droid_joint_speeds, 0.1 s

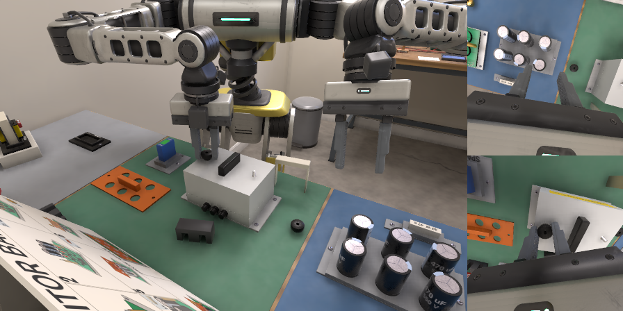R joints 87 16 -88 98 -93 91 -104, 400 0 102, 0 0 -100, -11 99 0, 24. L joints 86 63 -78 116 -109 86 33, 475 275 162, 41 5 -91, -28 -94 -18, 45. Torso joints 387. Base. Camera 863 171 408, -82 -20 -54, -22 97 -2

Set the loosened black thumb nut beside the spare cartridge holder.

[0.01, 0.00, -0.02, 0.00, 0.02, -0.01, -2.04, 1.00, 0.00, 0.00, 0.00, 0.00, 0.00, 0.00, 0.00, 0.59, 0.000, 0.000, 0.000, 0.00]
